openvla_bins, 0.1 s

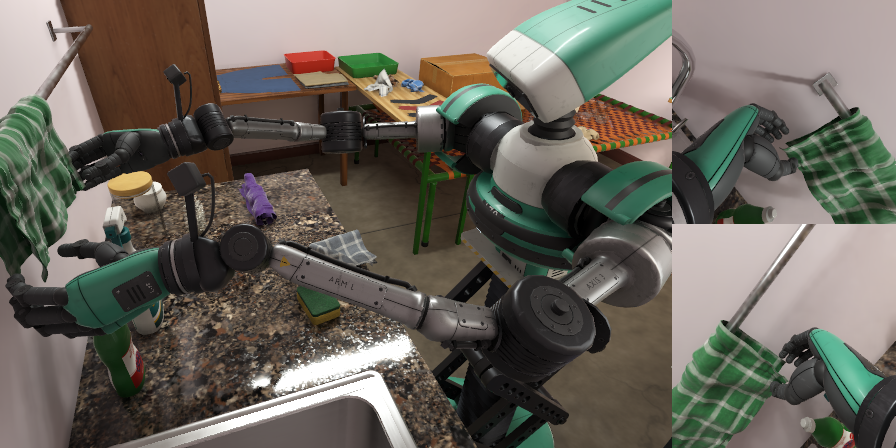R -392 -82 657, -42 60 -68, -90 -17 40, 40, tips 15 19 124, 21 75 125, 4 74 126, -13 75 121, -28 77 109. L -316 48 470, -90 -16 41, 42 -60 68, 40, tips 15 -19 124, 21 -75 125, 4 -74 125, -13 -75 122, -28 -77 109. Base. Camera 826, -1 -82 -57

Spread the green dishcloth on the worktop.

129 130 125 128 128 128 108 128 128 128 128 128 128 128 128 128 128 128 128 128 128 128 127 126 131 128 128 128 107 128 128 128 128 128 128 128 128 128 128 128 128 128 128 128 128 128 128
